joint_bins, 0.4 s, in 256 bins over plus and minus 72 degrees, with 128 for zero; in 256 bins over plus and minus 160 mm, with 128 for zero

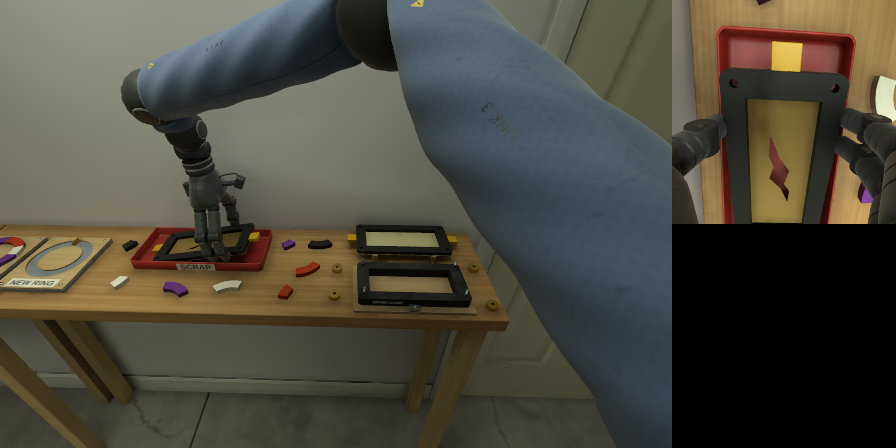R joints 116 -16 -118 70 -72 35 -6, 758 289 932, -1 -12 -99, -100 0 1, 103, tips 0 -65 177, 15 61 178, -15 61 178. Torso joints 581. Base. Head 2 35. Camera 145 3 1413, 82 3 -58, 3 -100 0

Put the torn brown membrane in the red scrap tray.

128 128 128 127 128 128 128 181 128 99 130 128 152 129 128 152 129 128 128 128 128 128 128
